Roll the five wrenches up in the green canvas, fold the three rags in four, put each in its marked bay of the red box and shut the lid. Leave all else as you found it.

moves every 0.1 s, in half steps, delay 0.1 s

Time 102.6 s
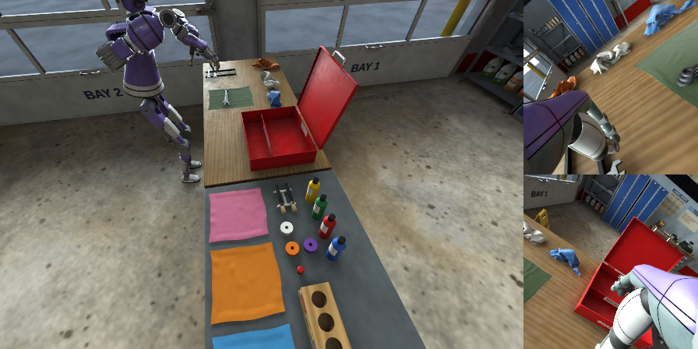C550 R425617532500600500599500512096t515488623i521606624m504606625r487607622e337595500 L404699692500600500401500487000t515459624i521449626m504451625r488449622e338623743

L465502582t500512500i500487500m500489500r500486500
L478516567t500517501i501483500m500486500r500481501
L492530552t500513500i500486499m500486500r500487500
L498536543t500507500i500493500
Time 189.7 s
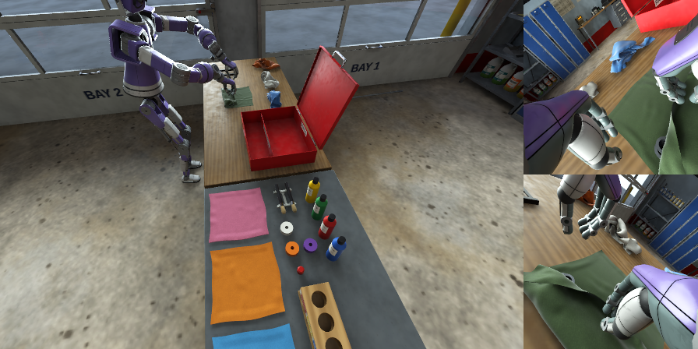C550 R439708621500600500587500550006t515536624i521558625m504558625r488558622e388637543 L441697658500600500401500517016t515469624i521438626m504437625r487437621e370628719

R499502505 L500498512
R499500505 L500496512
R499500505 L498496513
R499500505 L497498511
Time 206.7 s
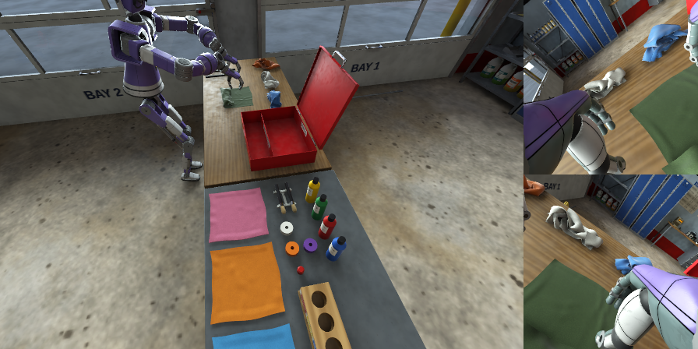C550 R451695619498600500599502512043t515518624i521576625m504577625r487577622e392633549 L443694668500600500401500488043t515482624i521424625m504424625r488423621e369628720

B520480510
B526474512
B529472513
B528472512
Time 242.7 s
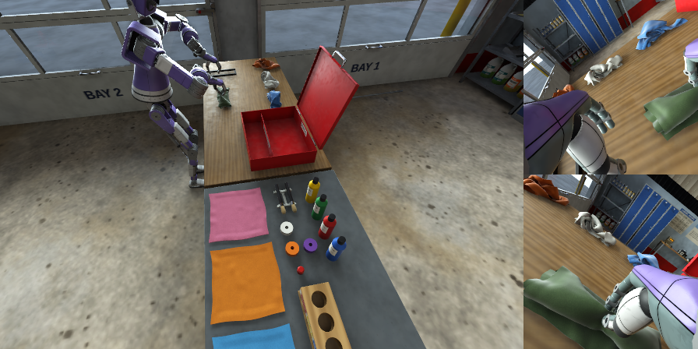C550 R423708621514599503597485518000t515541623i522556625m504556625r488557621e408655541 L407691668500600500402500482050t515486624i521421625m504421625r488420621e346628729

R499498498t500491500i500508500m500507500r500507500
R499496498t500499500i500501500m500501500r500502500
R498492497499500505500t500496500i500505500m500505500r500506500
R500486496497500511500t500499500i500501500m500502500r500502500
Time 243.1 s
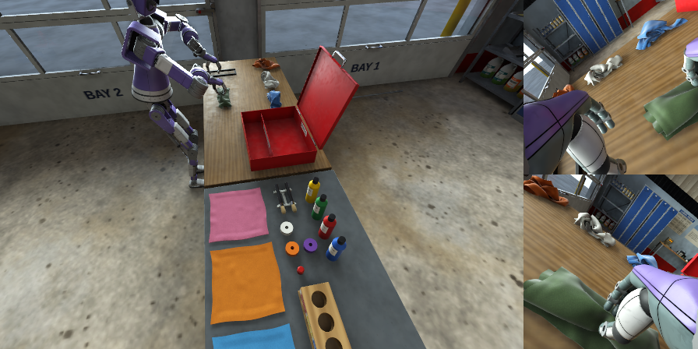C550 R423707621514599503597485518018t515530625i521563626m504563625r488563621e408655541 L407691668500600500402500482050t515486624i521421625m504421625r488420621e346628729

R500482496498500513500t500496500i500505500m500505500r500505500
R499480494498500513500t500499500i500501500m500501500r500501500
R499482494498500513500t500496500i500504500m500504500r500503500e510482494
R500482493498500513500t500498500i500501500m500501500r500501500e510480494
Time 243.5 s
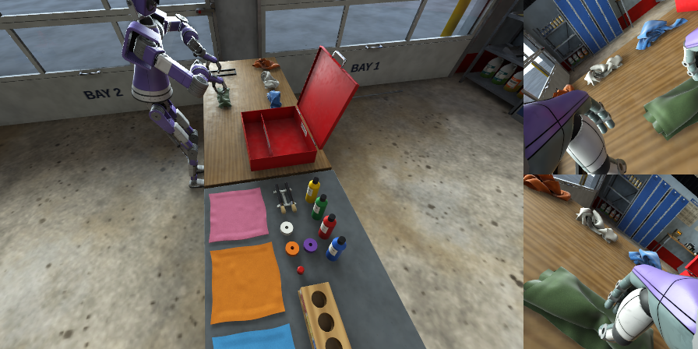C550 R422703619505600501598495518025t515527625i521567625m504567625r488567621e409652540 L407691668500600500402500482050t515486624i521421625m504421625r488420621e346628729

R502482480t500494500i500506500m500506500r500506500
R504482467499500503500t501499500i500501500m500501500r500502500
R505484462t501494500i500506500m500506500r500506500
R507484461t500498500i500501500m500501500r500501500
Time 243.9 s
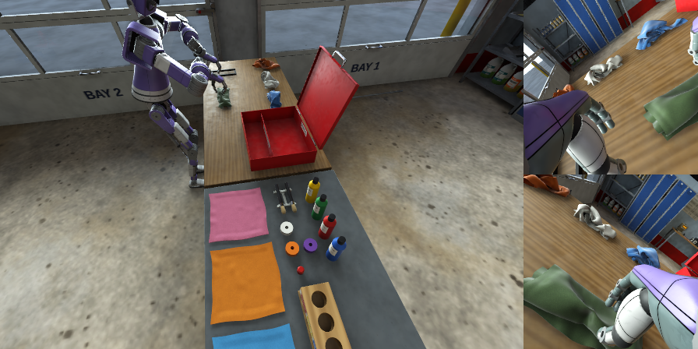C550 R422699614500600500598500518033t515523625i521571626m504571625r488572621e410648535 L407691668500600500402500482050t515486624i521421625m504421625r488420621e346628729

R507484461t500493500i500507500m500506500r500506500
R507482461t500499500i500501500m500501500r500501500
R508484463t500494500i500506500m500506500r500506500e492474460
R506486464t500491500i500508500m500509500r500509500
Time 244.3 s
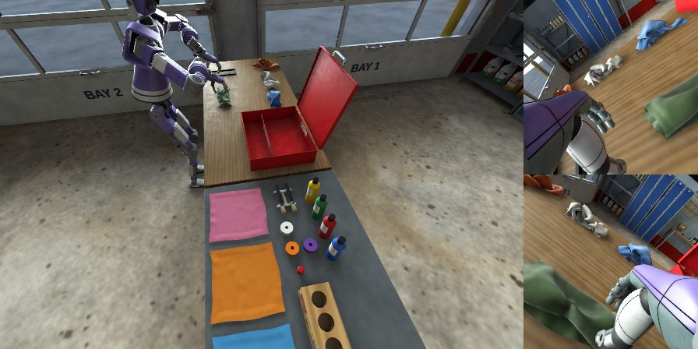C550 R424695606500600500598500518042t515518625i521576626m504575626r488576621e408645526 L407691668500600500402500482050t515486624i521421625m504421625r488420621e346628729

R503490477i500508500
hold
R502500499
hold
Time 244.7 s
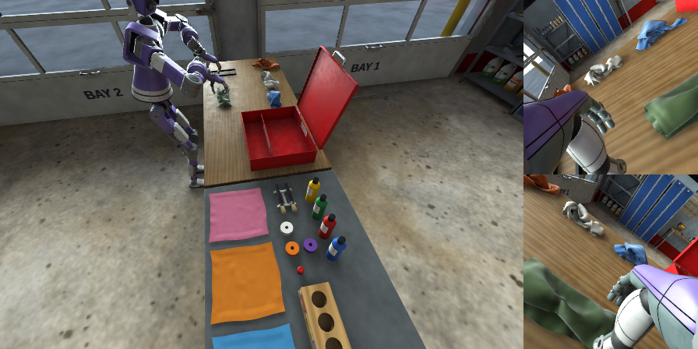C550 R425694602500600500598500518059t515510625i521584626m504584625r488585621e407641521 L406691668500600500402500482050t515486624i521421625m504421625r488420621e346628729

hold
Rt500498500i499504500m500495498r500499500
Rt500491501i498511501m500481489r500484496
Rt500484500i496516500m502463469r501462478
Rt500482498i495516498m502467461r502460459
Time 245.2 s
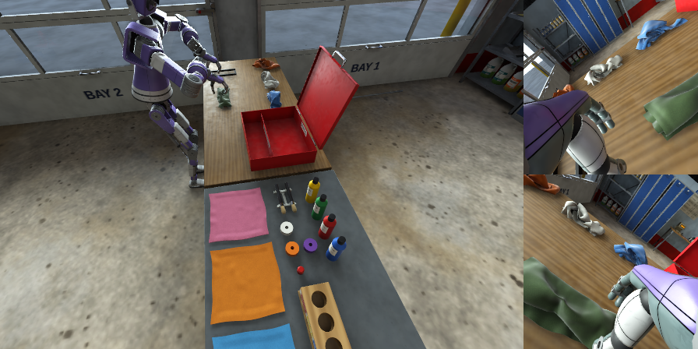C550 R425694602500600500598500518062t515506625i520589626m504576622r488580621e407641521 L407691668500600500402500482050t515486624i521421625m504421625r488420621e346628729

Rm502482464r502475457
Rr501492471
hold
Rm500500497r500500494
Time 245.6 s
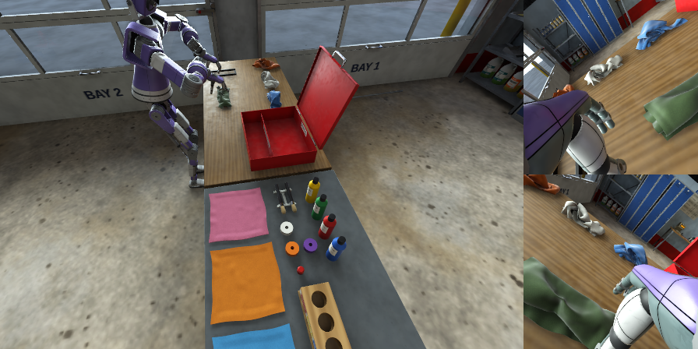C550 R425694602500600500598500518070t515489623i515603625m506543577r490540573e407641521 L407691668500600500402500482050t515486624i521421625m504421625r488420621e346628729

Rr500501496
Lt500503501i499496501m500505498r500501500
Lt500511502i497487502m500518489r500513496
Lt500519500i495482500m501530471r501531479
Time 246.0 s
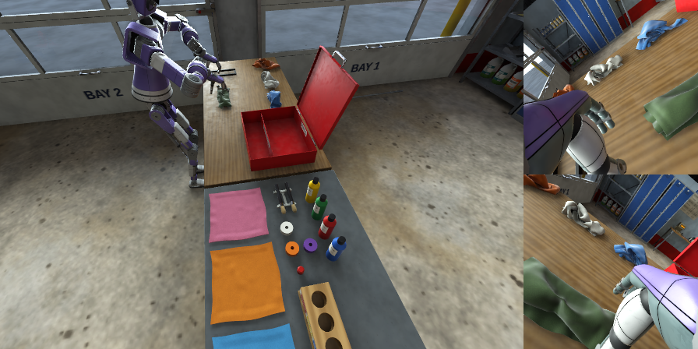C550 R425694602500600500598500518070t515488623i515603625m506543575r490540566e407641521 L407691668500600500402500482050t515486624i521420625m504422625r488420621e346628729

Lt500521498i495481498m502529459r502537456
Lt501516498i497487497m502514466r502523453
Lm501505480r501508472
Lt500503499m500501492r501501491
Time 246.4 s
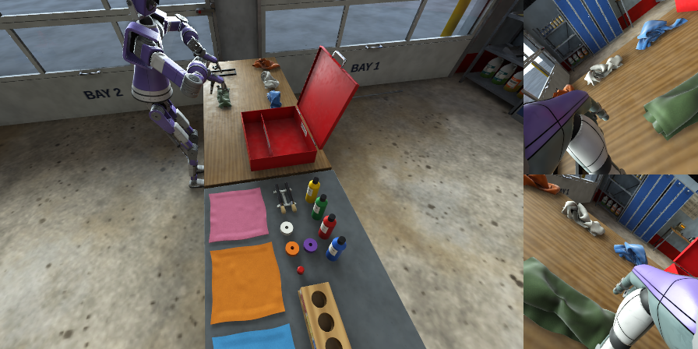C550 R425694602500600500598500518070t515488623i515603625m506543574r490540566e407641521 L407691668500600500402500482068t515509624i516397625m506456583r489460579e346628729

Lr500500496
R499500503 Li500499500
R502504515501500490500 Lm500500499
R504510530503500477500
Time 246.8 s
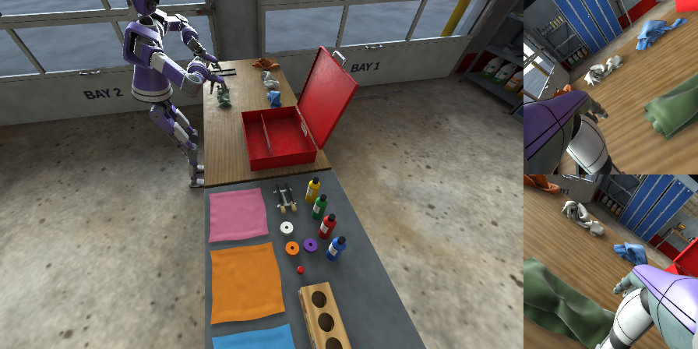C550 R425694602500600500598500518070t515488623i515603625m506543574r490540566e407641521 L407691668500600500402500482071t515512623i515394624m506457575r490460567e346628729

R503514540504500472500i500502499
R504514542506500471500
R506512541506500471500
R504514542506500471500e502530546
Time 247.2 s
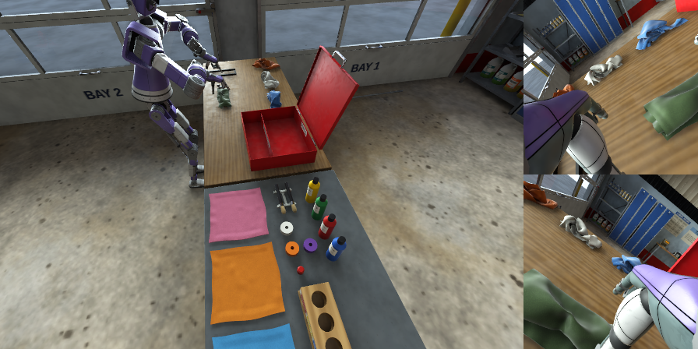C550 R427696610519598503597481517070t515488623i515602625m506543574r490540566e407648529 L407691668500600500402500482071t515512623i515395624m506457574r490460567e346628729

R503514540506500471500e501528548
R504514542504500472500e497528546
R503518528502500480500e495522534
R503520512
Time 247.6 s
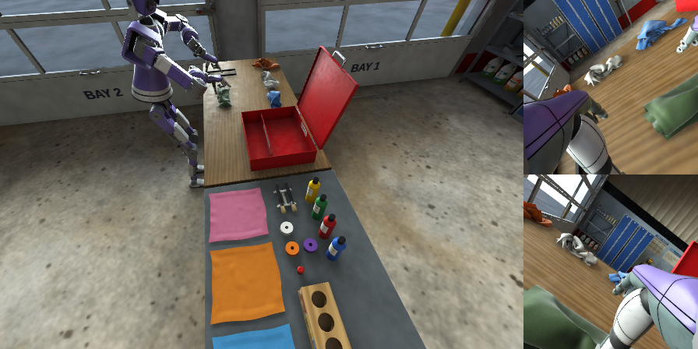C550 R428699619540592507590460516069t515488623i515601625m506543574r490540566e407655539 L407691668500600500402500482071t515512623i515395624m506457574r490460567e346628729

R502522503
R502522503
R503522505
R503522505
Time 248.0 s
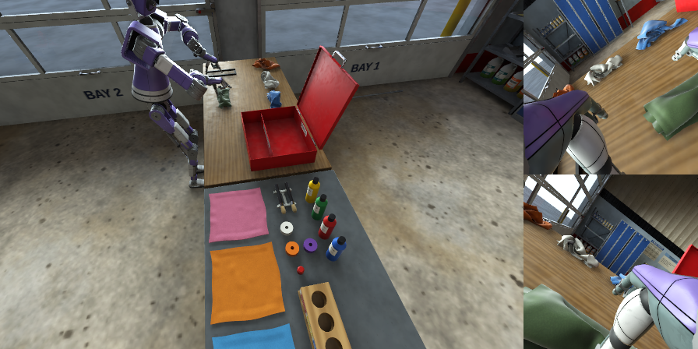C550 R429704621543590507589456516069t515488623i515601625m506543574r490540566e406657541 L407691668500600500402500482071t515512623i515395624m506457574r490460567e346628729

R499514503
R500504500
hold
hold
hold
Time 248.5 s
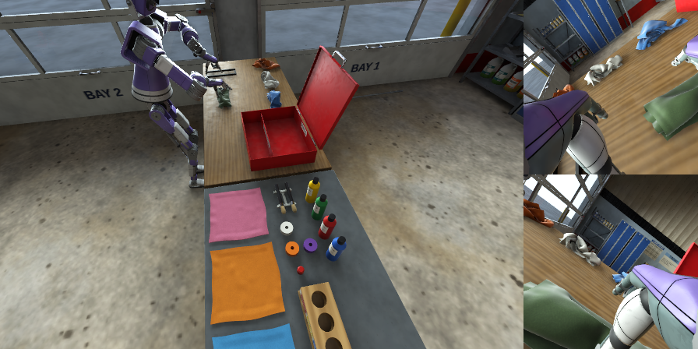C550 R429707622543590507589457516069t515488623i515601625m506543574r490540566e405659542 L407691668500600500402500482071t515512623i515395624m506457574r490460567e346628729

R500502500
R500504500
R500504500
R500504500
R500504500
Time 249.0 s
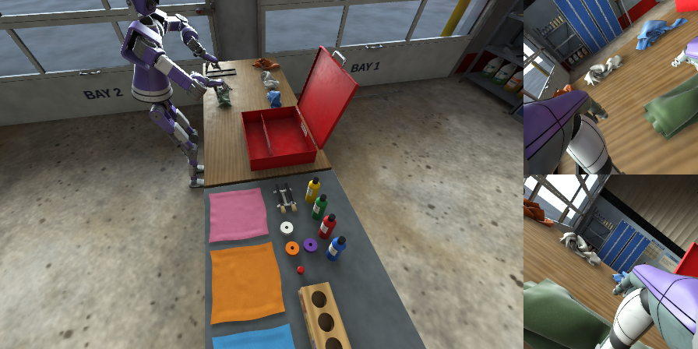C550 R429707622543590507589457516069t515488623i515601625m506543574r490540566e405659542 L407691668500600500402500482071t515512623i515395624m506457574r490460567e346628729

R500504500
R500504500
R500504500
R499504498
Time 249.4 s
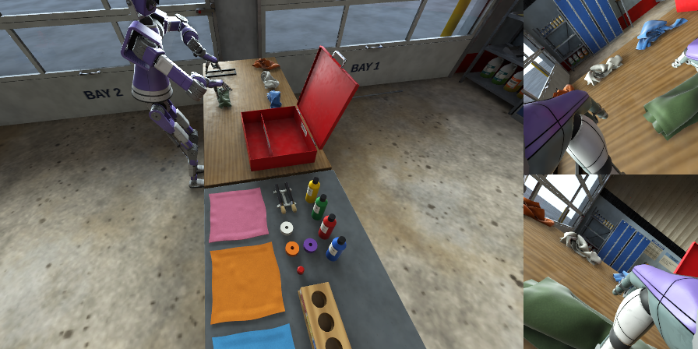C550 R429708622543590507589457516069t515488623i515601625m506543574r490540566e404659542 L407691668500600500402500482071t515512623i515395624m506457574r490460567e346628729

R499504498503500501500
R500504500
R500506500
R500500500t501499500
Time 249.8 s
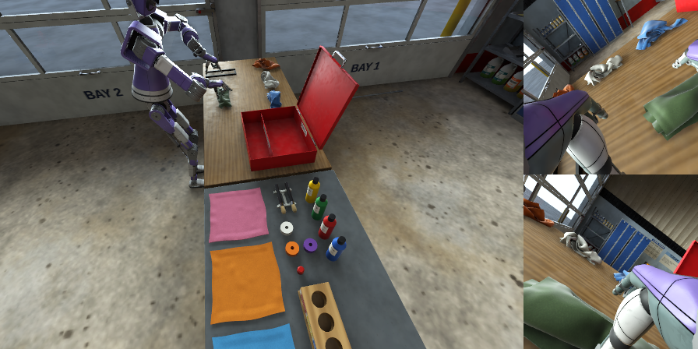C550 R429708622542590508589457516069t514488623i515601625m506543574r490540566e404659542 L406691668500600500402500482071t515512623i515395624m506457574r490460567e346628729

hold
hold
Rt501499500
hold
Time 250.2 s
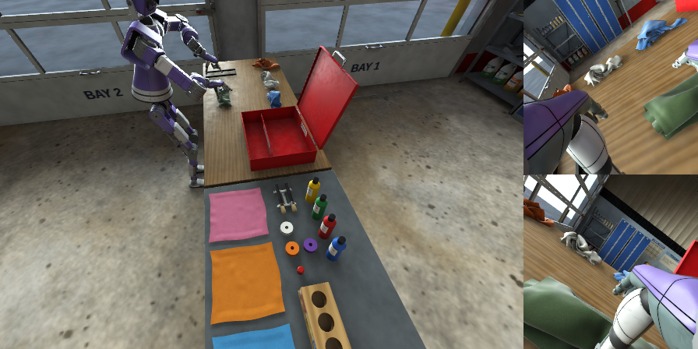C550 R429708621542590508589457516070t515488623i515601625m506543574r490540566e404659542 L407691668500600500402500482071t515512623i515395624m506457574r490460567e346628729

hold
hold
hold
R500502500
hold
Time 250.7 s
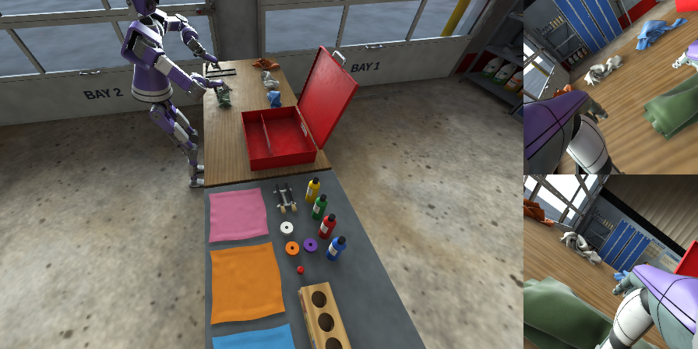C550 R429708621542590508589457516070t515487623i515601625m506543574r490540566e404659542 L407691668500600500402500482071t515512623i515395624m506457574r490460567e346628729

R497502499
R493504500
R487504498
R485506498
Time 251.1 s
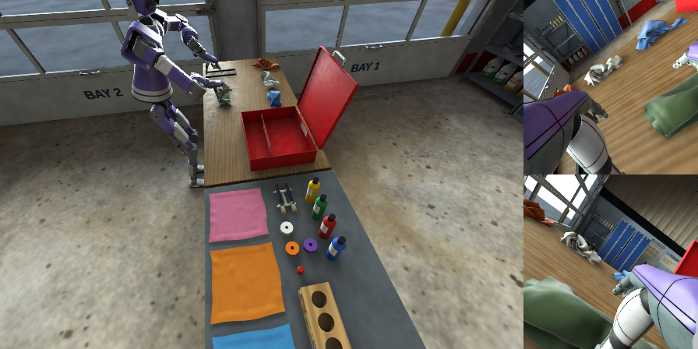C550 R429708621542590508589457516069t515489623i515601625m506543574r490540566e404660542 L407691668500600500402500482071t515512623i515395624m506457574r490460567e346628729

R486506497
R486508497
R485508498t500496499
R484508496t500494498
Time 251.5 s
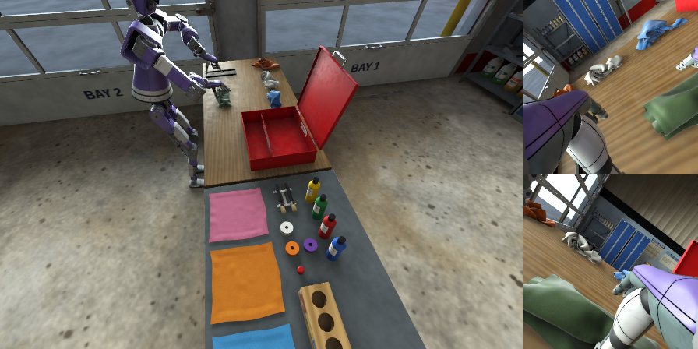C550 R426709621542590508589457516066t515491624i515601625m506543574r490540566e403661541 L406691668500600500402500482071t515512623i515395624m506457574r490460567e346628729

R485510498499500498500t500493497
R485510498t501492497
R482510497t501490497
R484510496t502488496
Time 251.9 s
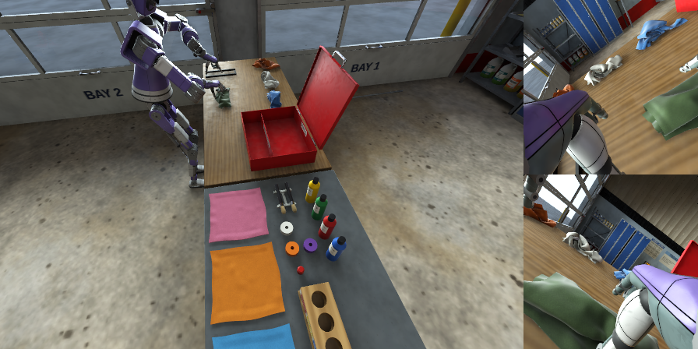C550 R423709621542590508589457515064t514494624i515601625m506543574r490540566e402662541 L406691668500600500402500482071t515512623i515395624m506457574r490460567e346628729

R482510497t502488496
R481512495
R482512497
R484512496t502491497
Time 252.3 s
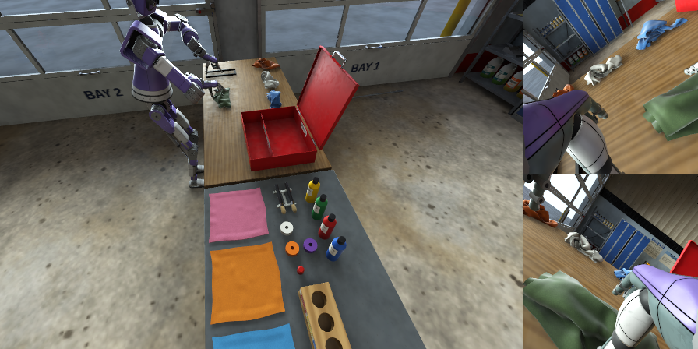C550 R420709620542590508589457516066t515491623i515601625m506543574r490540566e401663541 L406691668500600500402500482071t515512623i515395624m506457574r490460567e346628729

R486510497t504491497
R491510496t502491497
Rt502492497
hold
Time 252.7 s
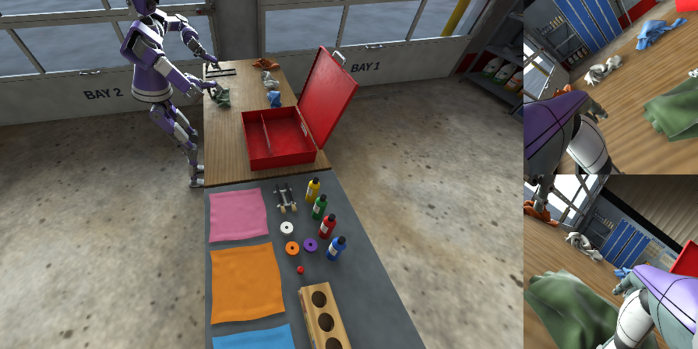C550 R417709619542590508589457516067t517490623i515601625m506543574r490540566e400664541 L406691668500600500402500482071t515512623i515395624m506457574r490460567e346628729

hold
R497510499
Rt501493497
Rt501494497
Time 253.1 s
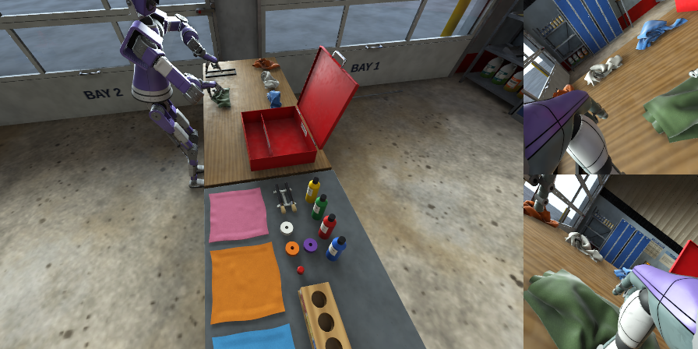C550 R417709619542590508589457516068t517490622i515601625m506543574r490540566e400664541 L407691668500600500402500482071t515512623i515395624m506457574r490460567e346628729

Rt500495498
Rt498496499
Rt501496499
Rt498497499
Rt502497499
Rt498498499
Rt502498500
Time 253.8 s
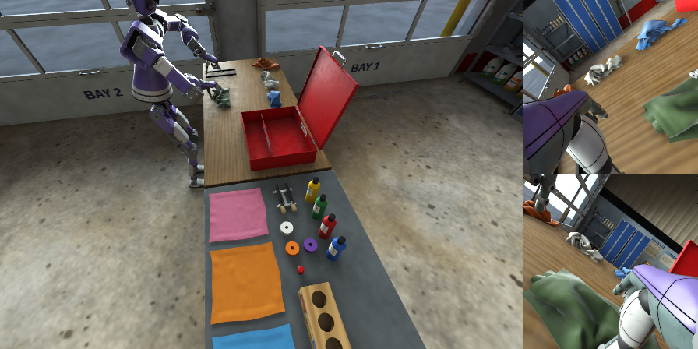C550 R417709620542590508589457516066t516491622i515601625m506543574r490540566e400664541 L406691668500600500402500482071t515512623i515395624m506457574r490460567e346628729

Rt498499500
Rt502499500
Rt501500500
Rt501501500
Rt501500500
Rt502500500
hold
Rt503500500
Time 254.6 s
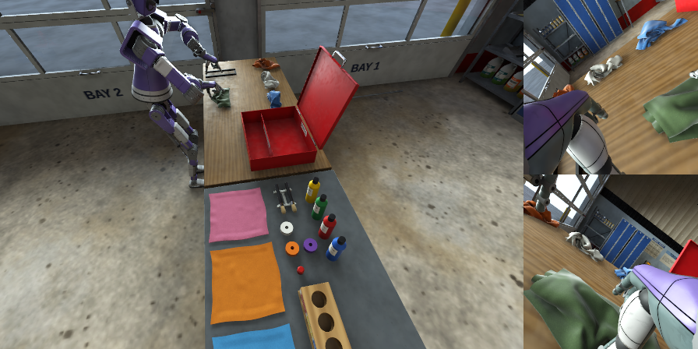C550 R417709619541591508589458516066t516492622i515601625m506543574r490540566e400664541 L406691668500600500402500482071t515512623i515395624m506457574r490460567e346628729

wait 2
R504500495 L505504492500500493500
R506492494t502500500 L509506483503500486500
R508484493500500496500t501500500 L510508478504500484500
R505482492t498497501 L507508477503500482500
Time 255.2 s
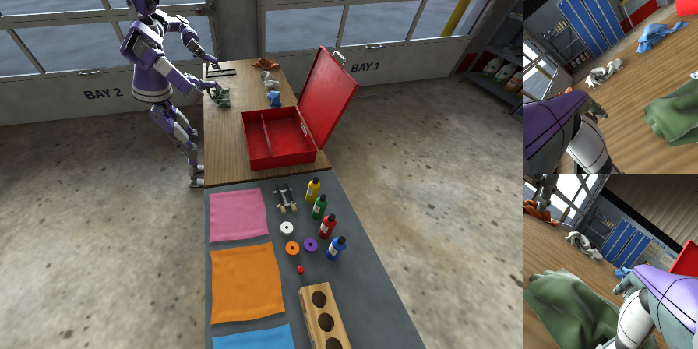C550 R417709619542591508589458516066t518492622i515602625m506543574r490540566e400664540 L407692667504600501402504482071t515512623i515395624m506457574r490460567e347630728

R503482493499500498500t497496501 L508508479501500483500
R505482490 L509510476501500483500
R513490478e506484480 L513516471504500484500
R517498466t499500500e505478469 L518520464504500484500
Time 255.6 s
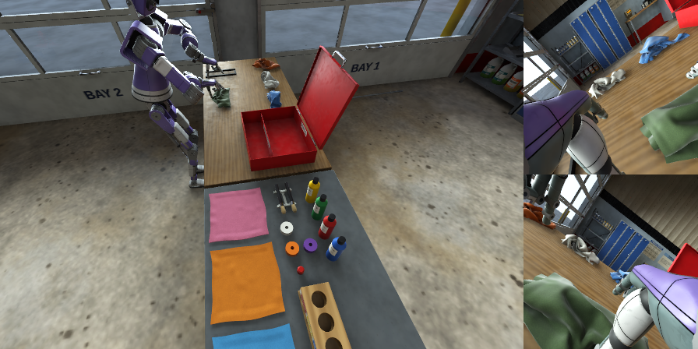C550 R418704617543590507588456516069t516488623i515602625m506543574r490540566e401662538 L410694662519598503403519483071t515512623i515395624m506457574r490460567e350636725

R520500460 L520522460502500485500
R522500459 L520524460502500485500
R520502460 L520524460502500485500e531542463
R519502463 L518522461501500483500e528538462
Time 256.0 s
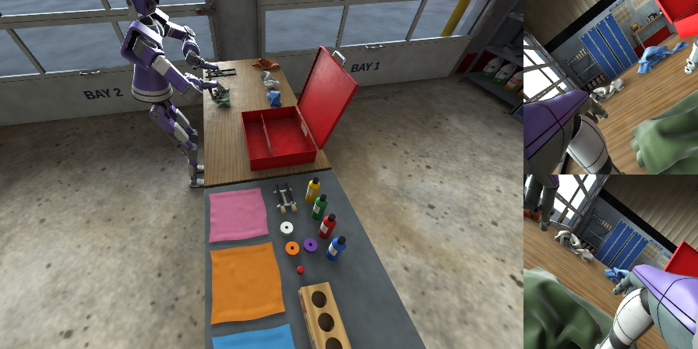C550 R422704610543590507588456516070t515488623i515602625m506543574r490540566e401657530 L414697655529596505406529483071t515512623i515395624m506457574r490460567e357646718

R521502462 L518522461501500483500
R519500463 L518522464502500485500
R512500477 L512514477
R505502492 L505504492501500497500
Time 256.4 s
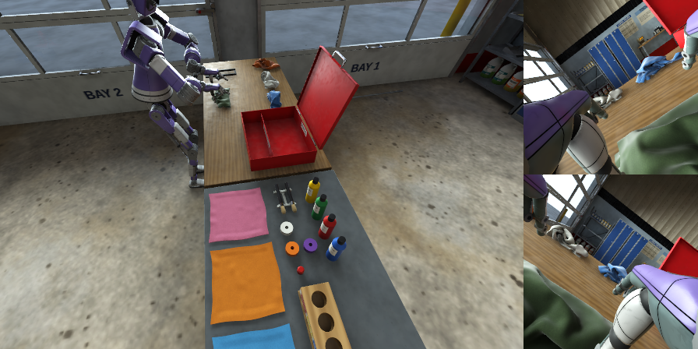C550 R427704601543590507588456516069t515488623i515602625m506543574r490540566e399652521 L419702646541591507410541484071t515512623i515395624m506457574r490460567e362654710

L500500500
hold
hold
hold
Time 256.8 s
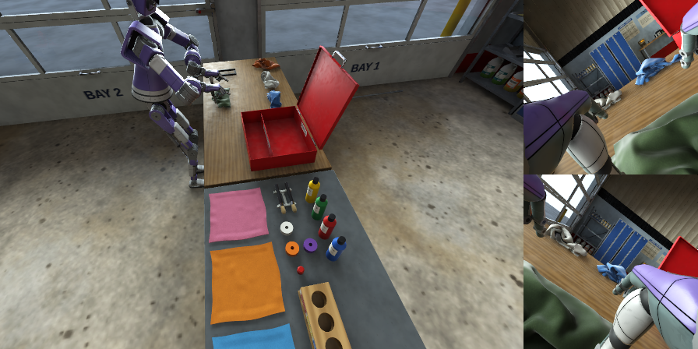C550 R428704600543590507588456516069t515488623i515602625m506543574r490540566e399652520 L420703644543590508411544484071t515512623i515395624m506457574r490460567e362655709

R500500500
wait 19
R500504512e508504516 L501506502
R498508524e512510528 L503512501
R499508529 L503512501
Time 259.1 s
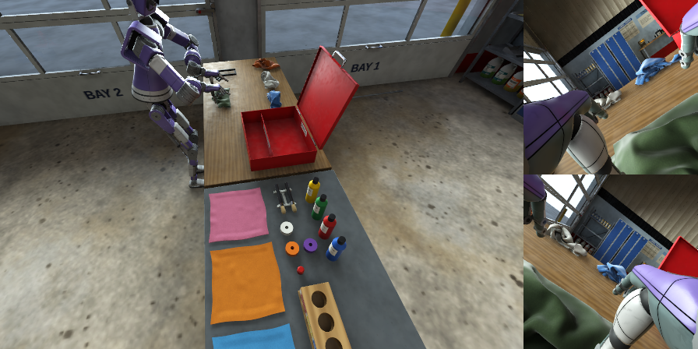C550 R428705600543590507588456516069t515488623i515602625m506543574r490540566e400652521 L420704644543590508411544484071t515512623i515395624m506457574r490460567e362655709

R499508529 L503512501
R500508528 L503512501
R499508526 L502512499
R499504517
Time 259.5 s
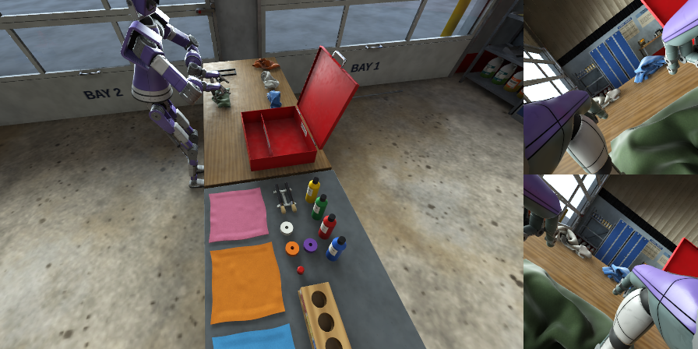C550 R428706607543590507588456516069t515488623i515602625m506543574r490540566e401655527 L421707644543590508411543484071t515512623i515395624m506457574r490460567e362656709

R500500507500504500500 L501502497
hold
hold
R502502503 L502502499504494500500
